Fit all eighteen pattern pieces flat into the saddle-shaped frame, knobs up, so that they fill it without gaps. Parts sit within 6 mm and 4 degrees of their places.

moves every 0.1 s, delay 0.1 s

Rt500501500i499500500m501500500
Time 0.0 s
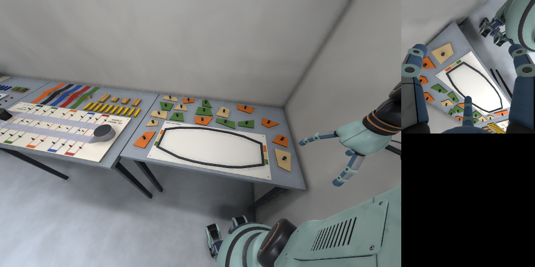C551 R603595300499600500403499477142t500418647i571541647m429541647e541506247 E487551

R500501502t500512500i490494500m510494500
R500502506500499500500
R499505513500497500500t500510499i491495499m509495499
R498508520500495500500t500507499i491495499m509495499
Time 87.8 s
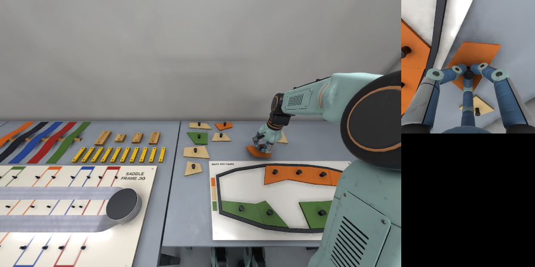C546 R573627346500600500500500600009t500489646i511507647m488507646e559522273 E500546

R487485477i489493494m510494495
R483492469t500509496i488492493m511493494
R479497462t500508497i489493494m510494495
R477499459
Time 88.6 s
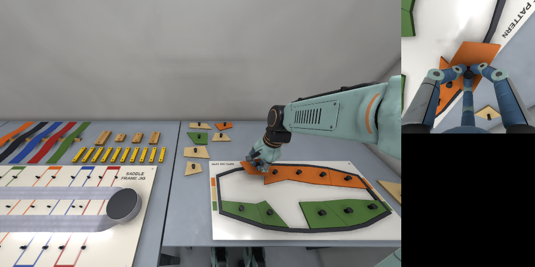C546 R558623317500600501500499600008t500489647i511506647m489506646e553510247 E500546

R494517490t500507496i490494494m509495495
R498512495
hold
R500500500
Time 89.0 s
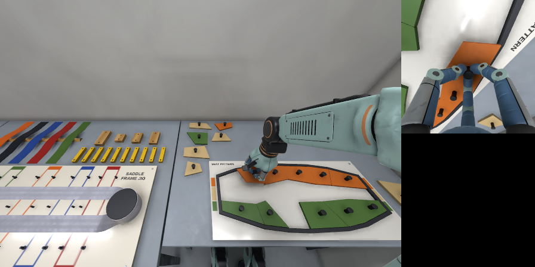C546 R556628314500600500500500600009t500488646i511506647m488506646e553510247 E500546

hold
hold
R500504500
R500508500500501501500
R500509500
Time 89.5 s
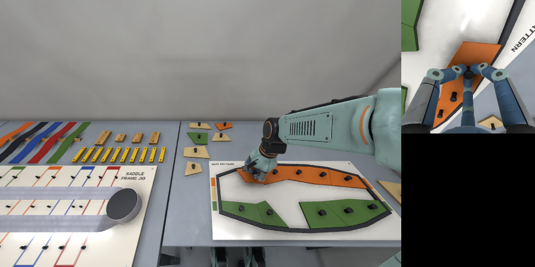C546 R556629314499600500500500600009t500488646i511506647m488506646e553510248 E500546

R500507500
R501506501
R502504502t500506498i493495496m507496497
R502502502t500502499i497498499m502499499
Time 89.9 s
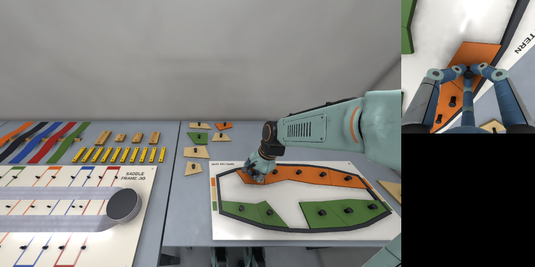C546 R557633315499600500501500600009t500488646i511506647m488506646e554511251 E500546

R501500501t500499500i501501500m499501500
Rt500497500i503502500m497502500
Rt500495500i504503500m496503500
Rt500489500i509506500m492505500
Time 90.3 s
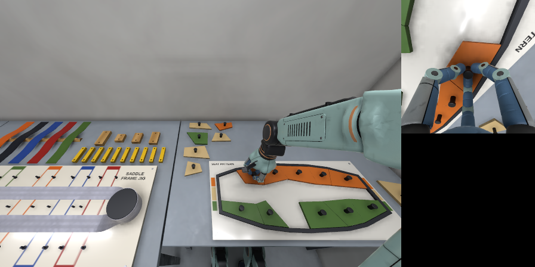C546 R557633315499600500501500600015t500484647i514508647m486508647e554511251 E500546

Rt500491500i507504500m494504500
Rt500495500
hold
hold
hold
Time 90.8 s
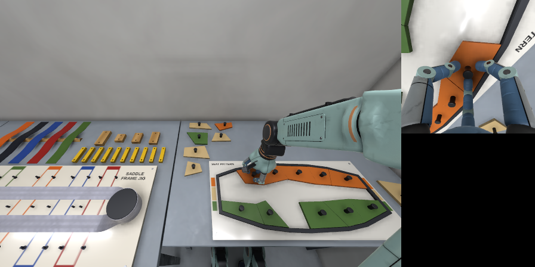C546 R557633315499600500501500600031t500476647i520512647m480512647e554511251 E500546

hold
R500491500
R500483500
R499480504500497500500
R497482511500492500500
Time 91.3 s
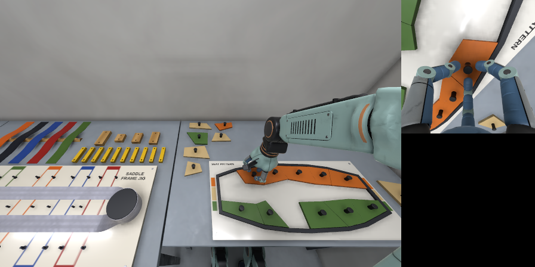C546 R557628315499600500500500600031t500476647i520512647m480512647e553511249 E500546

R495488521501484500500
R492494532501477499500
R489499544502468499500
R487500553502461499500
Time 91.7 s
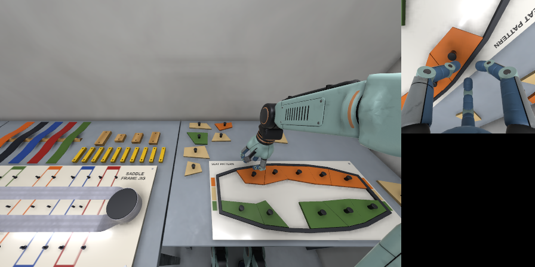C546 R554623327499600501472499596031t500476647i520512647m480512647e553512252 E500546

R487500556503459499500
R486501557503458498500
R485501557503458498500
R485500557503459498500
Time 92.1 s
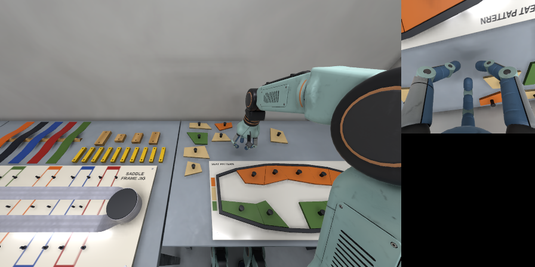C546 R547623354499600504417497555031t500476647i520512647m480512647e552522274 E500546

R486500557503458498500
R486501557503458497500
R486501556504458497500
R486501555504459497500
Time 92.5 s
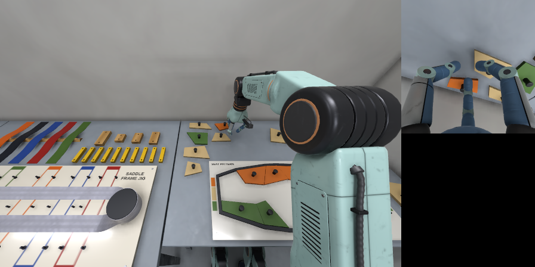C546 R542624376499600506400499503031t500476647i520512647m480512647e550533287 E500546

R488502547503465497500
R491505538502473497500
R494507526502482498500
R496508515502489499500
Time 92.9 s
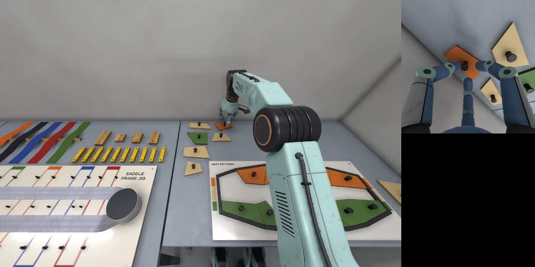C546 R537625395499600509410503457031t500476647i520512647m480512647e547552302 E500546

R498505507502494500500
hold
hold
hold
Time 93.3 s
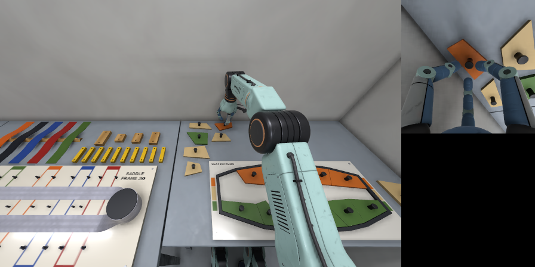C546 R536627397499599510414504450031t500476647i520512647m480512647e546557305 E500546

R501506500
R501511500t500506500i495497500m504498500
R500514500
R500513500t500506500i495497500m504497500
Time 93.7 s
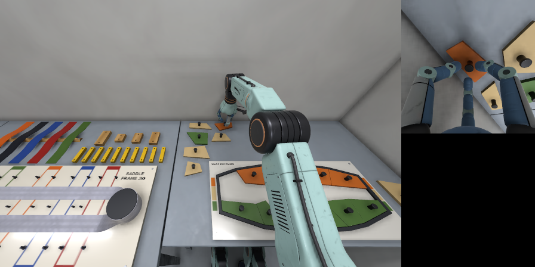C546 R536631397499599511414504450024t500480647i517510647m482510647e546557305 E500546

R500510500t500506500i495497500m504497500
R500506500t500506500i495497500m504497500
Rt500506500i495497500m505498500
Rt500506500i494497500m505498500
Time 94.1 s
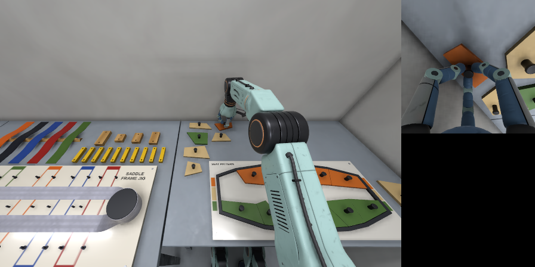C546 R536634397499599511414504450013t500487647i513507647m486508647e546558305 E500546

Rt500503498i496498498m503498498
Rt500506496i491495494m508495495
R500499500t500510494i487492491m513492492
R500493500t500511494i486492491m514493492
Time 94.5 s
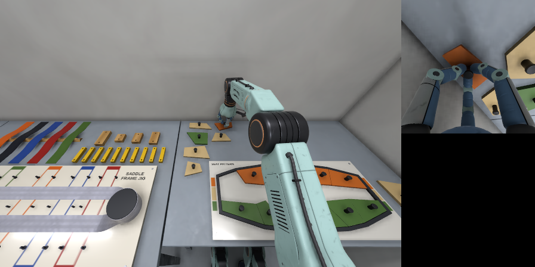C546 R536634397499599511414504450010t500488647i511506647m487507646e546558305 E500546

R500484499500501500500t500509495i489493493m511495494
R500476496500504500500t500507497i491494495m509496496
R499472491500509500500t500506497
R499477483500517500500
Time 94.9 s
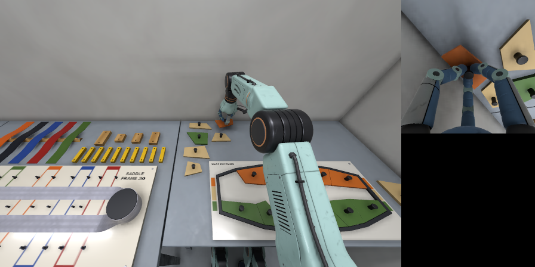C546 R536626396499599511411504454009t500489646i511506646m488507646e546556304 E500546

R498485475499526500500m509495495
R498492465499537500500t500507497i489494494
R497497458500544500500t500508496i488493493m511494494
R497499455500547500500t500509495i487493492m512493493
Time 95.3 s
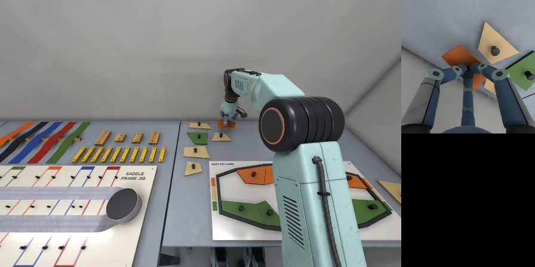C546 R536620381505599510400505506009t500489646i511506646m488507646e545538291 E500546

R497500454499549501500t500510495i486492492m513493493
R497500455499549501500
R497500456499548500500
R497500455499548501500
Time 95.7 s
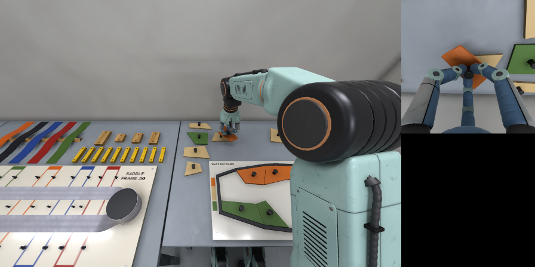C546 R535620361510599504430504571008t500489646i511506646m488506646e545527279 E500546

R497500455499549501500
R498499455499548500500
R498500455499548500500
R497500455499549501500
